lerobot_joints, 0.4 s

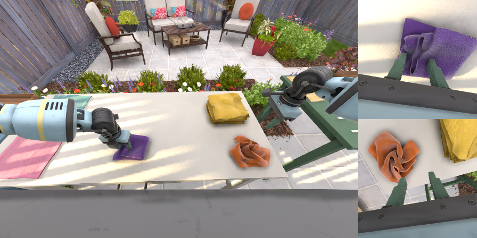R joints 108 66 -93 99 -88 81 -55, 485 -383 939, 1 9 -100, 100 -5 0, 46. L joints 114 50 -124 112 -101 59 62, 422 264 816, 0 -1 -100, -5 -100 1, 45. Torso joints 452. Base. Head 0 52. Camera 162 0 1361, 62 0 -78, 0 -100 0
{"right_j1.pos": 108.0, "right_j2.pos": 65.9, "right_j3.pos": -93.3, "right_j4.pos": 99.0, "right_j5.pos": -88.2, "right_j6.pos": 81.0, "right_j7.pos": -54.5, "right_grip.pos": 42, "left_j1.pos": 114.0, "left_j2.pos": 49.6, "left_j3.pos": -124.4, "left_j4.pos": 111.9, "left_j5.pos": -101.1, "left_j6.pos": 59.3, "left_j7.pos": 61.6, "left_grip.pos": 41, "t1.pos": 452.3, "forward.pos": 0.0, "left.pos": 0.0, "turn_left.pos": 0.0, "pan.pos": -0.1, "tilt.pos": 51.5}

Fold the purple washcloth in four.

{"right_j1.pos": 108.0, "right_j2.pos": 66.0, "right_j3.pos": -93.2, "right_j4.pos": 99.1, "right_j5.pos": -88.2, "right_j6.pos": 81.1, "right_j7.pos": -54.5, "right_grip.pos": 42, "left_j1.pos": 113.5, "left_j2.pos": 46.7, "left_j3.pos": -125.1, "left_j4.pos": 111.6, "left_j5.pos": -103.7, "left_j6.pos": 61.9, "left_j7.pos": 65.5, "left_grip.pos": 41, "t1.pos": 452.3, "forward.pos": 0.0, "left.pos": 0.0, "turn_left.pos": 0.0, "pan.pos": 0.1, "tilt.pos": 51.5}
